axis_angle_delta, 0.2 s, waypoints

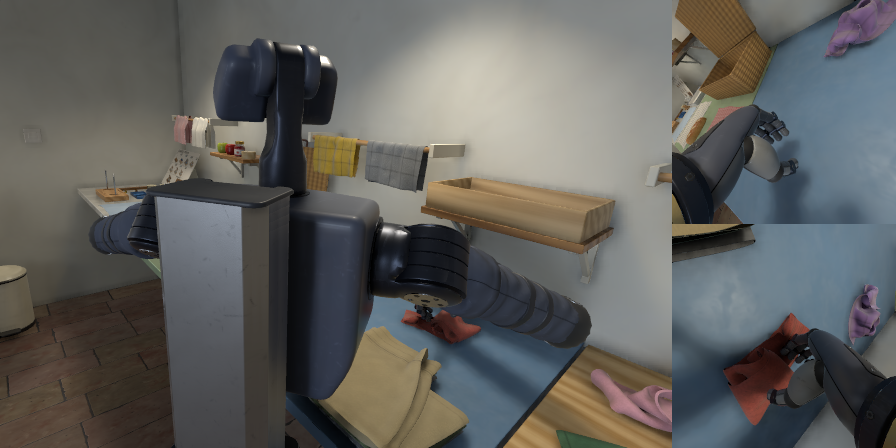R 524 -276 44, 19 -53 -83, 30 83 -47, 59, tips 15 10 125, 21 84 126, 4 84 125, -13 85 122, -27 83 111. L 509 253 97, 4 1 -100, -99 -11 -4, 38, tips 15 -20 124, 21 -73 125, 4 -73 125, -13 -74 121, -28 -76 109. Base. Camera -454 -217 556, 93 24 -27, 27 -96 5

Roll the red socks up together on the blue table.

right position: -0.1 0.0 0.0; rotation: 0.93 -0.04 0.36 0.1; gripper: 5.9; thumb: 0.0 0.2 0.0; index: 0.0 -0.2 0.0; middle: 0.0 -0.2 0.0; ring: 0.0 -0.2 0.0; little: -0.1 0.4 -0.1
left position: 0.0 0.0 0.0; gripper: 3.9; thumb: 0.0 0.0 0.0; index: 0.0 -0.1 0.0; middle: 0.0 0.0 0.0; ring: 0.0 0.0 0.0; little: 0.0 0.0 0.0
base: 0.0 0.0 0.0
